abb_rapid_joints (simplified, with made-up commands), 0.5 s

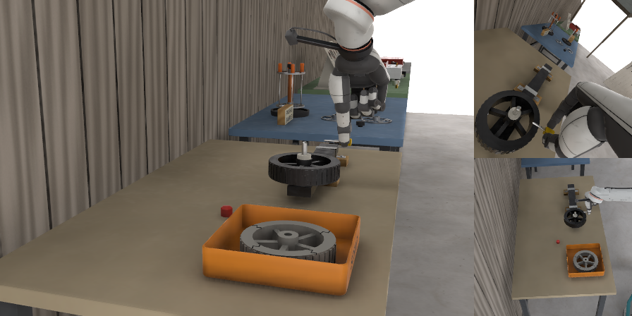R joints 14 31 79 -58 68 61, 710 -270 153, -1 0 -100, 26 -97 0, 1, tips 22 50 176, 23 81 178, 9 63 92, -14 60 81, -31 59 74. Torso joints 491. Camera 269 808 382, 54 -81 -24, -83 -55 0
MoveAbsJ [13.8,30.6,79.2,-57.6,67.5,60.7], v10, fine, tool0;
g_MoveTo 0.8;
Set_thumb [21.5,49.9,176.3];
Set_index [23.0,80.9,177.8];
Set_middle [9.1,63.2,91.6];
Set_ring [-14.5,59.7,81.4];
Set_little [-30.8,58.7,74.0];
Set_torso [491.3];

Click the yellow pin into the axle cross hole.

MoveAbsJ [13.4,37.9,72.2,-58.2,67.6,62.2], v100, fine, tool0;
g_MoveTo 0.0;
Set_thumb [22.3,56.2,174.5];
Set_index [23.7,75.9,176.4];
Set_middle [9.0,63.0,91.6];
Set_ring [-14.7,60.1,80.9];
Set_little [-30.0,58.2,74.5];
